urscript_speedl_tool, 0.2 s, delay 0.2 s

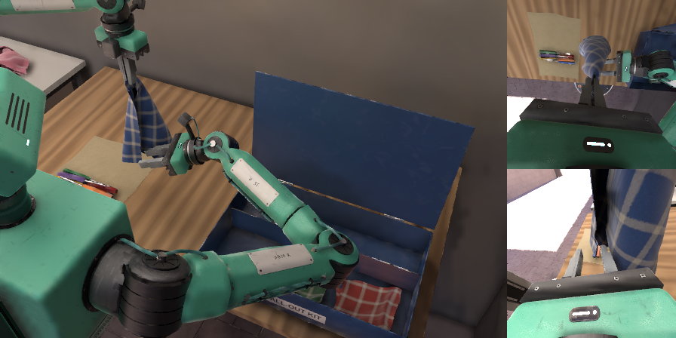R -268 846 923, -93 32 16, 17 0 99, 35. L -285 637 972, 1 100 0, 87 -1 -50, 3. Base. Camera 1041, 0 69 72, 100 -1 0

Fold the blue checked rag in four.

speedl(in_tool([0.007, -0.002, 0.032, 0.00, 0.05, -0.03]), a=5) # right
rq_move(174) # right
speedl(in_tool([0.000, -0.002, 0.000, 0.00, 0.00, 0.00]), a=5) # left
rq_move(242) # left
set_base([0.000, 0.000, 0.00])
